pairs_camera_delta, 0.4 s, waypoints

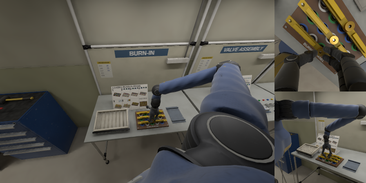R 155 282 918, 1 77 64, 65 -49 58, 15, tips 0 -20 176, 15 18 178, -15 18 178. Base. Camera 887, 0 -77 -64

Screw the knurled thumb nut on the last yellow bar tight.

position x=-1 y=+1 z=+2 rotation rx=+0.3 ry=+34.2 rz=+27.9 grip=-1 thumb thumb_x=+0 thumb_y=+0 thumb_z=+0 index index_x=+0 index_y=+0 index_z=+0 middle middle_x=+0 middle_y=+1 middle_z=+0
